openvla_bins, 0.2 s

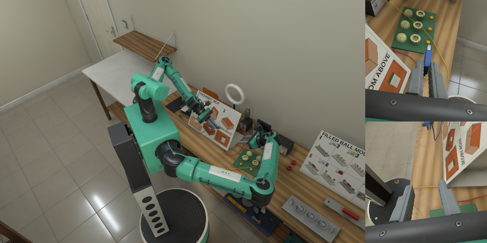R 363 113 1493, -58 6 81, 64 -59 50, 37. L 211 31 1633, 68 73 0, -63 58 -52, 9. Base. Camera 2247, -12 -71 -69

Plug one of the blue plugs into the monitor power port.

111 109 146 127 114 116 86 146 147 114 150 99 139 0 128 128 128
